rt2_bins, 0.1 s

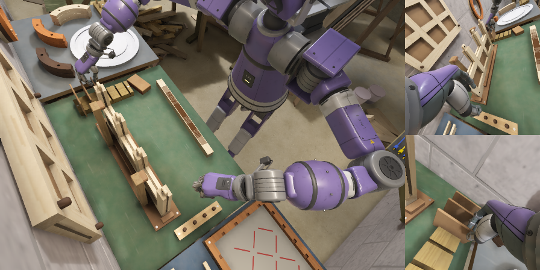R 443 -518 104, -5 1 -100, 98 -17 -5, 4, tips 15 36 125, 24 55 125, 6 56 126, -10 40 66. L 453 203 253, 0 0 -100, -51 86 0, 44, tips 15 -17 124, 24 -76 125, 6 -76 125, -10 -40 66. Base. Camera 689 253 927, -45 -26 -85, -70 70 15

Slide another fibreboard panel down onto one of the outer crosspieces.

0 128 128 128 128 128 128 255 128 132 127 128 128 128 128 126 127 128 128 128 128 128 128 128 128 128 138 128 128 128 128 128 128 128 128 128 128 128 128 128 128 128
